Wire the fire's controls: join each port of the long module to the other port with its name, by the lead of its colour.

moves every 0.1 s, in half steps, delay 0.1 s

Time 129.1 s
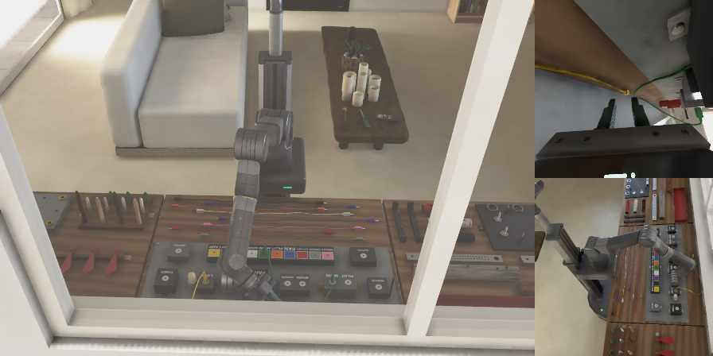C539 R515846507571558460549500587027e490736586

R510522490
R507516495500500500500
R504508497
R500502502
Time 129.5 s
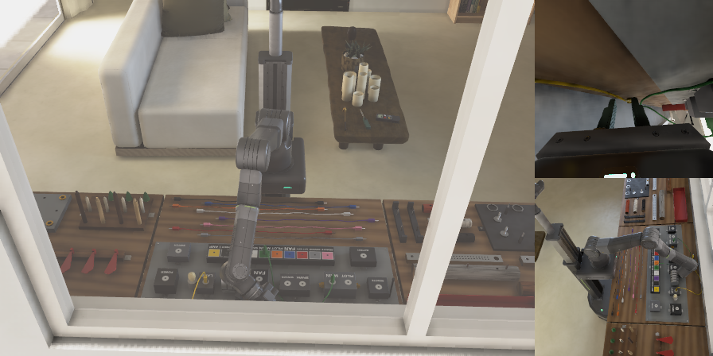C539 R517851504571558460548500587027e491742583

hold
hold
R518498499500502500500
R538500495500504500500
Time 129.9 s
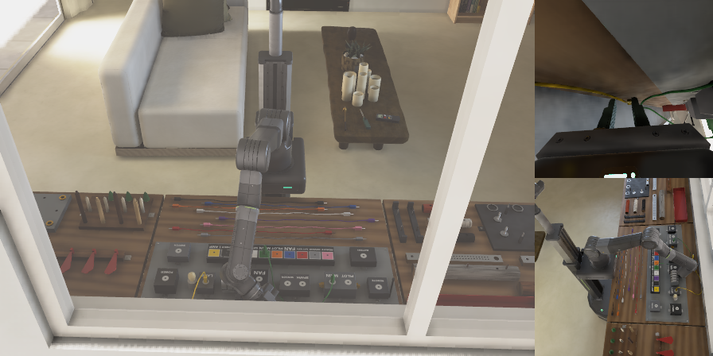C539 R517852504571558460549500587027e491742583

R546502497
R540502498
R526504499
R512506500
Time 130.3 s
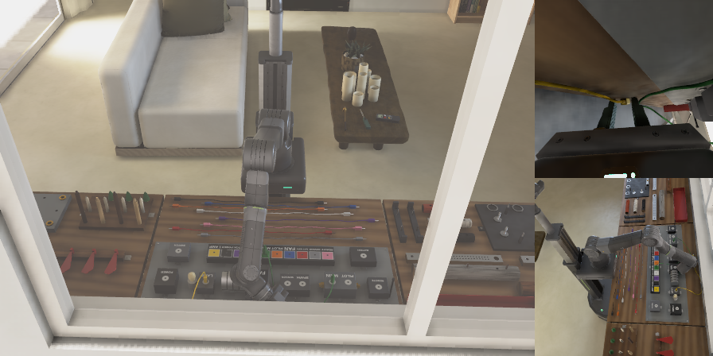C539 R526852503571558459550500587027e496742583

R502502502
hold
R500500502500500500473
hold
hold
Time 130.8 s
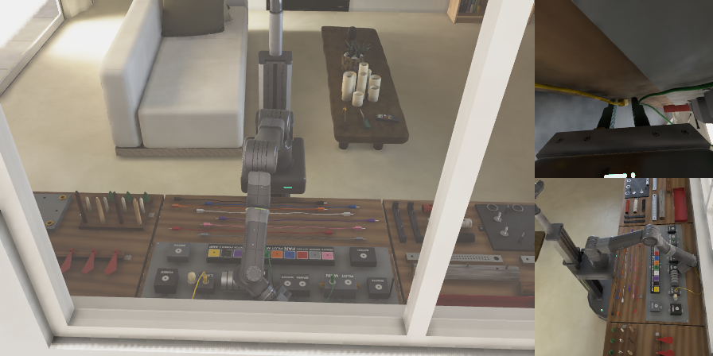C539 R527853503571557459550500586027e497743582

hold
hold
hold
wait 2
R500486508500500502500
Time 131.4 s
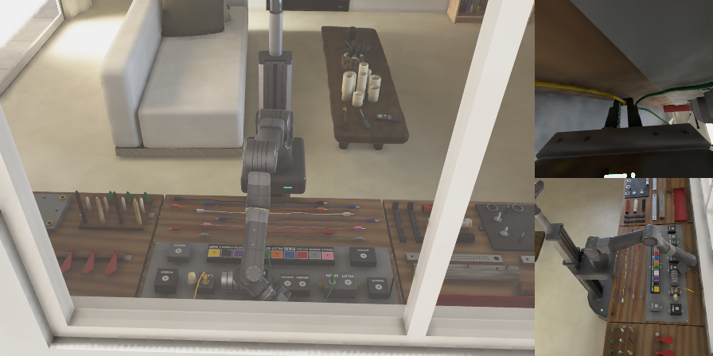C539 R527853503571557459550500586011e497743582

R499466516503500506500
R497438527506500511500
R493418536510500519500
R484410546515500526500
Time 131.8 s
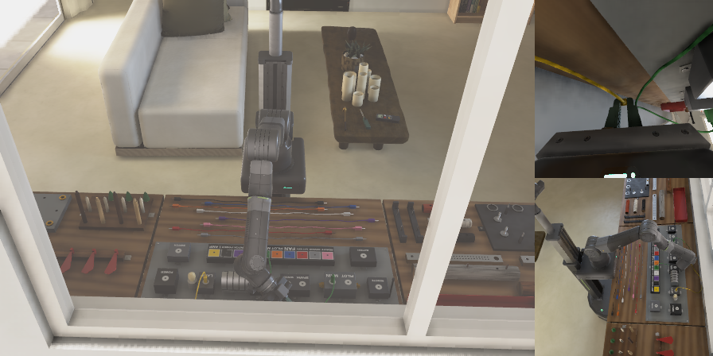C539 R526844507567563461550500586011e499734586

R478410553518500529500
R468414557518502531500
R459420563518502531500
R450428567520500531500
